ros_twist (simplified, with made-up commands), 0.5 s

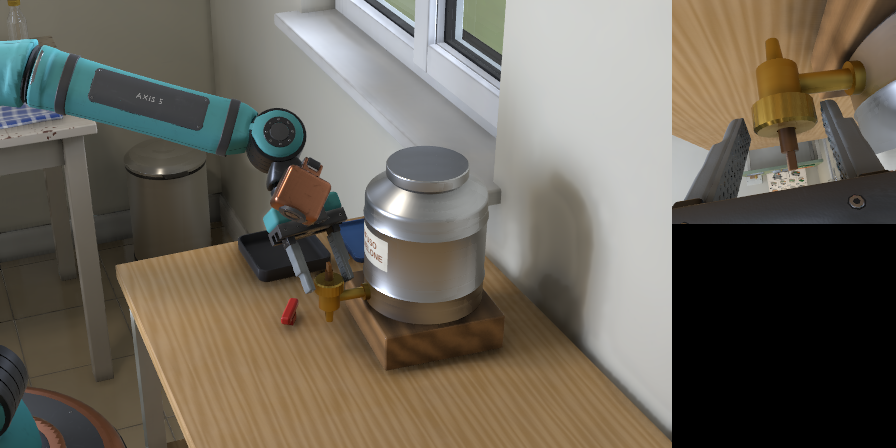R 678 -124 965, 38 -59 -71, 84 54 0, 54. Camera 767 -1520 1843, -5 87 -49, 100 5 -1

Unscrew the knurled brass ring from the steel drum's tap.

twist: {linear: {x: 0.003, y: -0.005, z: 0.004}, angular: {x: 0.01, y: 0.00, z: 1.09}}
gripper: {position: 0.033}
